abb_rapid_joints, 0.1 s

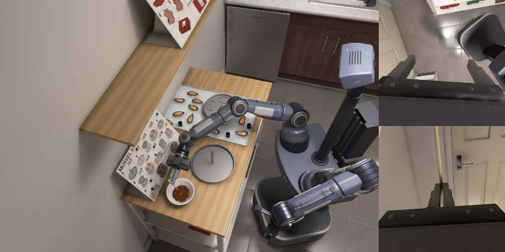R joints -1 68 15 43 53 42 81, 772 39 193, 48 85 -21, -87 50 0, 5. L joints -6 2 -21 106 -16 65 -54, 377 343 181, 6 -6 -100, -70 -71 0, 110. Torso joints 513. Base. Camera 664 682 1503, -2 -59 -81, -98 16 -10
T_ROB_R: MoveAbsJ [-0.6,68.3,14.9,43.0,53.3,41.6,81.2], vmax, fine, tool0;
T_ROB_R: g_MoveTo 5.3;
T_ROB_L: MoveAbsJ [-6.1,2.4,-21.3,105.8,-15.6,64.6,-54.4], vmax, fine, tool0;
T_ROB_L: g_MoveTo 110.0;
Set_torso [513.0];
Set_base [0.0,0.0,0.0];

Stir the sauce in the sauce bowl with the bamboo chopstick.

T_ROB_R: MoveAbsJ [-4.2,72.7,13.1,35.1,52.0,42.0,85.7], vmax, fine, tool0;
T_ROB_R: g_MoveTo 0.0;
T_ROB_L: MoveAbsJ [-6.1,2.3,-21.3,105.9,-15.6,64.6,-54.4], vmax, fine, tool0;
Set_base [-0.1,0.1,0.0];
